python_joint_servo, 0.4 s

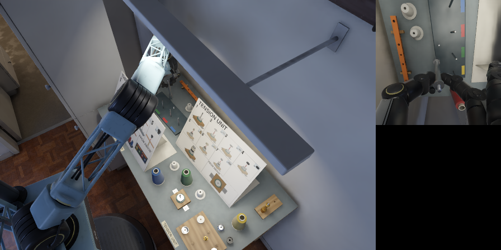R joints -13 56 49 70 -40 71 -121, 713 504 997, 0 1 -100, -100 -3 0, 4, tips 0 -16 175, 30 103 174, 0 12 178, -30 103 174. Torso joints 490. Base. Camera 419 -375 1982, 23 51 -83, 90 -44 -2
arm.servo_j([-0.223, 0.969, 0.848, 1.219, -0.706, 1.243, -2.109])
arm.gripper.move(0.004)
arm.move_thumb(0.000, -0.016, 0.175)
arm.move_index(0.030, 0.103, 0.174)
arm.move_middle(0.000, 0.012, 0.178)
arm.move_ring(-0.030, 0.103, 0.174)
torso.move(0.490)
base.move(0.000, 0.000, 0.000)

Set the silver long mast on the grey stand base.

arm.servo_j([-0.205, 0.970, 0.848, 1.233, -0.699, 1.247, -2.121])
arm.gripper.move(0.000)
arm.move_thumb(0.000, 0.003, 0.166)
arm.move_index(0.030, 0.107, 0.171)
arm.move_middle(0.000, -0.019, 0.161)
arm.move_ring(-0.030, 0.107, 0.171)
